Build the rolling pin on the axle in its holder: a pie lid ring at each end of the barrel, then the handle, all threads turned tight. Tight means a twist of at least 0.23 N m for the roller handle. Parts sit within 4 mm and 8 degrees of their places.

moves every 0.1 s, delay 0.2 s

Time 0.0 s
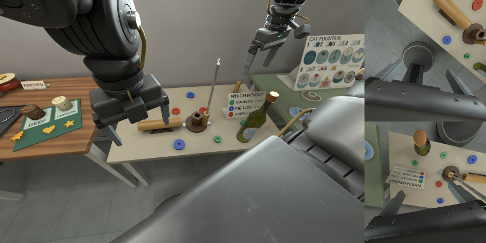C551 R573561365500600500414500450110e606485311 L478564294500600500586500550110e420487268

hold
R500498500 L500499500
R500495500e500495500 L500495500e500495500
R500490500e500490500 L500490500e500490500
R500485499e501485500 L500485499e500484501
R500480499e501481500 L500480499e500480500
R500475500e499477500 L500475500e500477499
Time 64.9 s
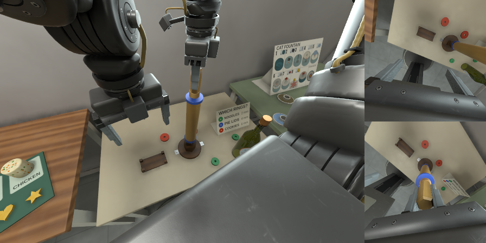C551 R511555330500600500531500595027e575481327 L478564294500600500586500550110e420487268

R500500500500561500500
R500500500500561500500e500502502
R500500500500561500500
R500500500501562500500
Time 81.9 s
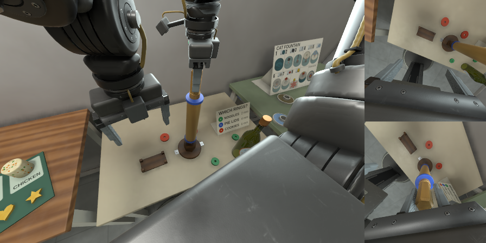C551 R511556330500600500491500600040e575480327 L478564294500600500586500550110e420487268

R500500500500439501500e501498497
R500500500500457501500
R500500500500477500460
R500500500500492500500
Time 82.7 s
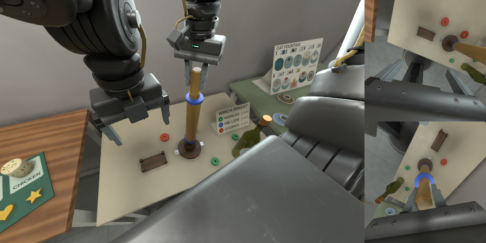C551 R511556330500600500408500540028e576479325 L478564294500600500586500550110e420487268

hold
hold
R500499500500524500500
R500499500500548500500
R500499500500563500500e499501502
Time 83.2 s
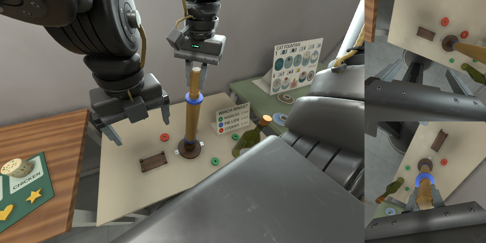C551 R511556330500600499409500542027e576479325 L478564294500600500586500550110e420487268

R499500499500565499500
R499500499500565499500
R500500499500564500500e500501501
R500500500500564500500
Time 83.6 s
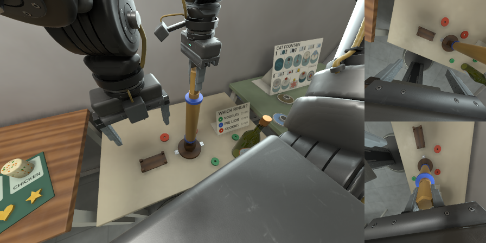C551 R511556330500600500469500595027e575480326 L478564294500600500586500550110e420487268

R500500500500565500500
R500500500500564500500e500502502
R500500500500564500500
R500500500500564500500
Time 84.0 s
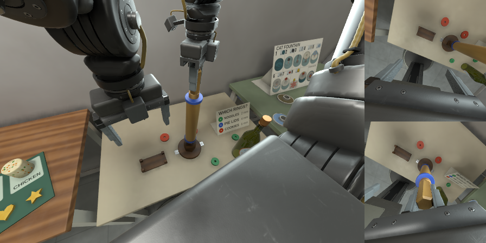C551 R511556330500600500552500585027e575481327 L478564294500600500586500550110e420487268

R500500500500565500500e500502502
R500500500500564500500
R499500500500565500500
R499500500500565500500e500502502
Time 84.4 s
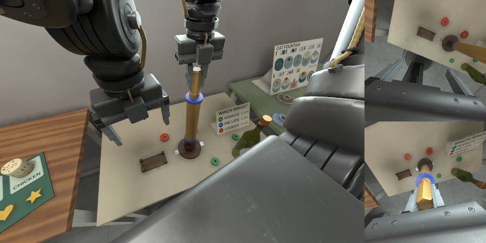C551 R511556330500600500599500516027e575482328 L478564294500600500586500550110e420487268

R499500500500565500500
R500500500500564500500
R500500500500564500500e501502501
R500500500500564500500
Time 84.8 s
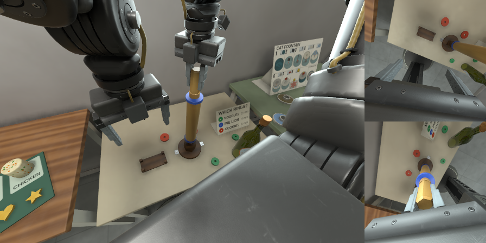C551 R511556330500600500576499435027e575482329 L478564294500600500586500550110e420487268

R500500499501565500500
R500500500501565500500e500501502
R500500500500564500500e501498498
R500500500500565500500e501493492
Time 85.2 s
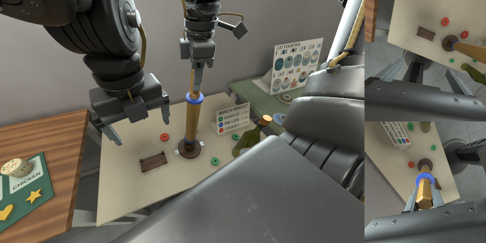C551 R511556330500600500500500400027e575483330 L478564294500600500586500550110e420487268

R499500500501561500500
R499500500501543500500e498507508
R500499500500522500513e497517520
R500499501500507500500
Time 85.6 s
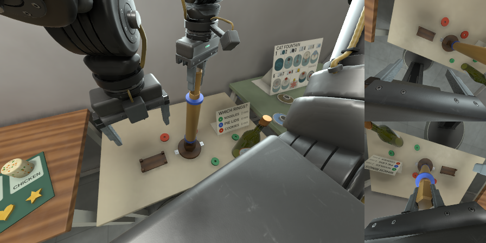C551 R511556330500600500427500432027e575481328 L478564294500600500586500550110e420487268

hold
hold
R500500498500496500500
R500500500500477500500e503491488
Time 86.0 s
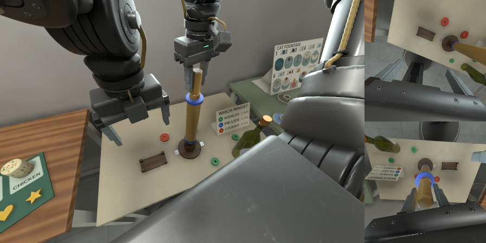C551 R511556330500600500419500441040e574486333 L478564294500600500586500550110e420487268

R500500501500456501500e504486483
R500499500500443501500
R500499498500440500500e502495494
R500500500500439500500
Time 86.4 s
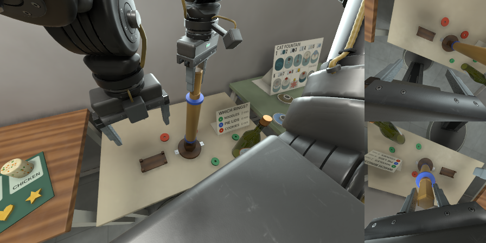C551 R511556330500600500447500415040e575483330 L478564294500600500586500550110e420487268

R500500501500439500500
R500500500500440500500e501498498
R500500499500439500500
R500500499500439500500e500496496
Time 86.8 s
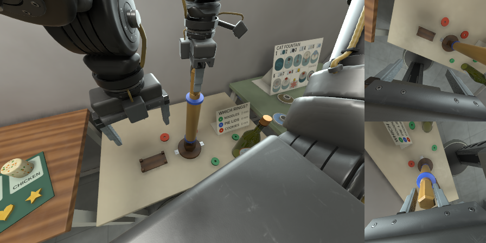C551 R511556330500600500525500403040e575482328 L478564294500600500586500550110e420487268

R500500500500443500500
R500500500500459500500
R500500500500478500460
R500500500500492500500
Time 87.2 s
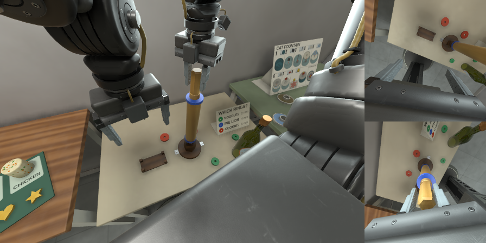C551 R511556330500600500586500449040e575481327 L478564294500600500586500550110e420487268

hold
hold
hold
hold
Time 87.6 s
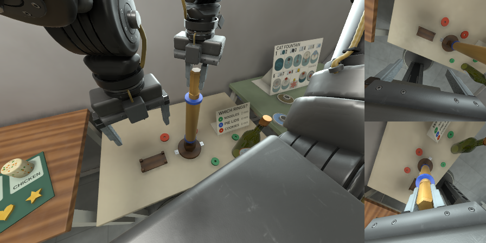C551 R511556330500600500592500460028e575481327 L478564294500600500586500550110e420487268

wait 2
R500500500500522500500
R500500500500544500500e501500500
R500500500500556500500
R500500500500558500500
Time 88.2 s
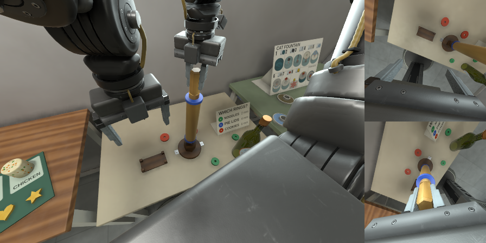C551 R511556330500600500583500445027e575481328 L478564294500600500586500550110e420487268

R499500500500558500500e500502502
R499500500500559500500
R499500500500559500500
R500500500500559500500e501502501
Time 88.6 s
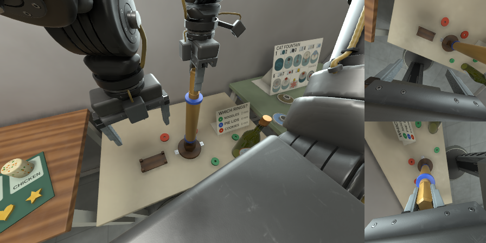C551 R511556330500600499521499402027e575482328 L478564294500600500586500550110e420487268

R500500500500558500500
R500500500500555500500
R499500500500541500500
R499500501500524500513
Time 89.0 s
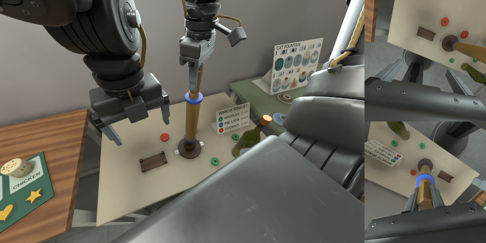C551 R511556330500600500447500415027e575482329 L478564294500600500586500550110e420487268

R500500501500488500500
hold
hold
hold
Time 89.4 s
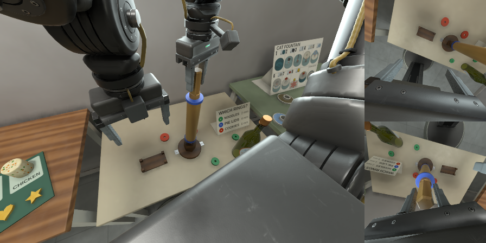C551 R511556330500600500436500423040e575483329 L478564294500600500586500550110e420486268

hold
R499500500500501500515
hold
hold
hold
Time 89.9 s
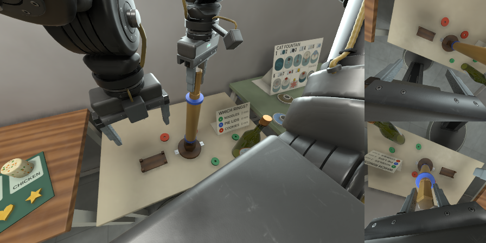C551 R511556330500600500439500421040e575483330 L478564294500600500586500550110e420487268

hold
hold
R500496500
R500490500
R500481499e501489487
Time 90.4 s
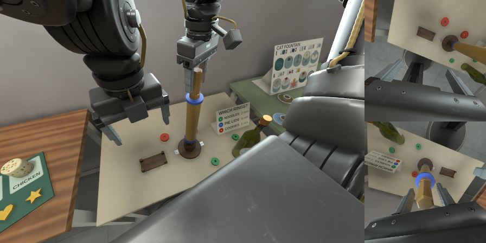C551 R511556330500600500438500421055e575483330 L478564294500600500586500550110e420487268

R500471499e500481475
R500465499e499477469
R500463500e497479471
R500469500e495484478
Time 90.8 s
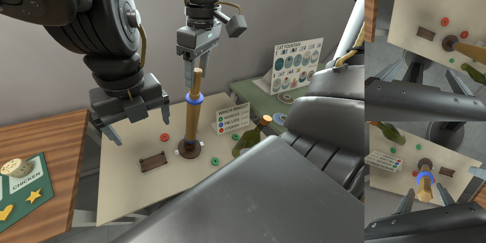C551 R511550330500600500438500421055e575479325 L478564294500600500586500550110e420487268

R500478500
R500488500
R500495500
hold
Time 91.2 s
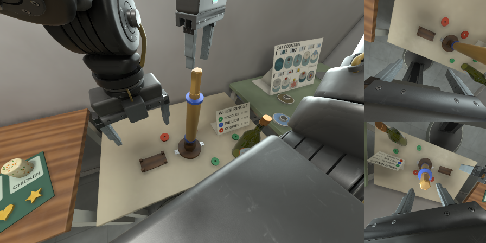C551 R511537330500600500438500421055e574472316 L478564294500600500586500550110e420486268

R500500500
hold
hold
hold
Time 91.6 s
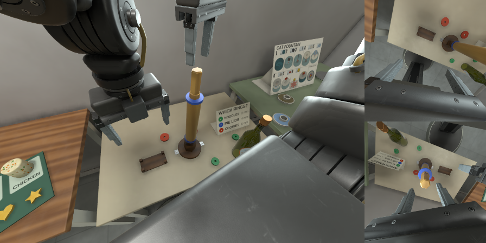C551 R511536330500600500438500421055e574472315 L478564294500600500586500550110e420486268

hold
hold
hold
hold
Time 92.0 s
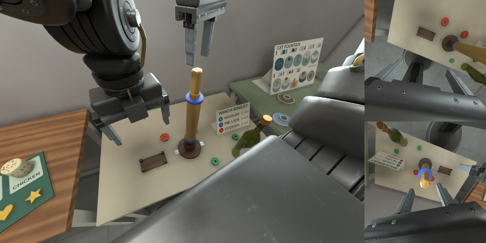C551 R511536330500600500438500421055e574472315 L478564294500600500586500550110e420486268

hold
hold
hold
hold
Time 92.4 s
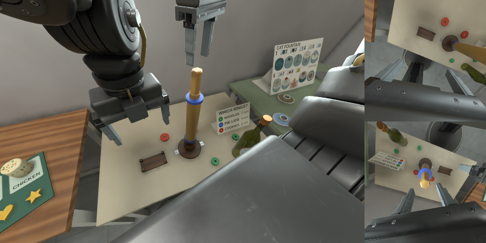C551 R511536330500600500438500421055e574472315 L478564294500600500586500550110e420486268

done
